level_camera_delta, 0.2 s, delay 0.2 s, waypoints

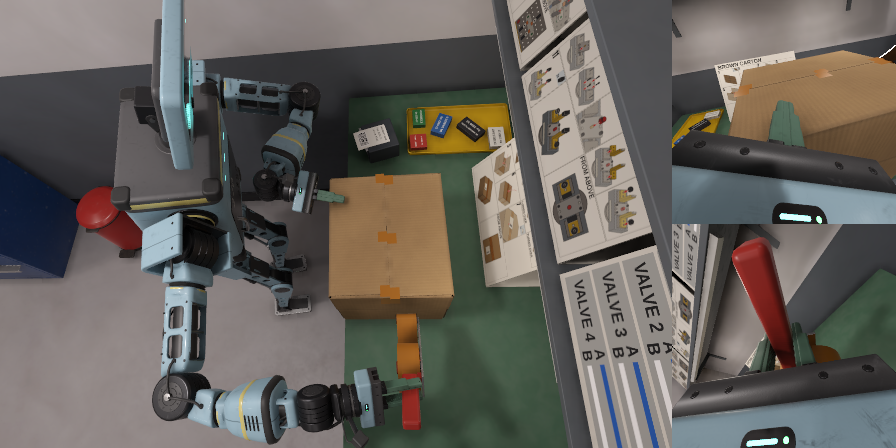R 39 940 34, 98 13 16, 2 71 -70, 22. L -124 1014 521, 97 10 -22, -24 35 -91, 0. Base. Camera 2171, -12 91 40, 99 13 0

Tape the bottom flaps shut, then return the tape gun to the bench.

R493501507500500500478 L500502500500500500500
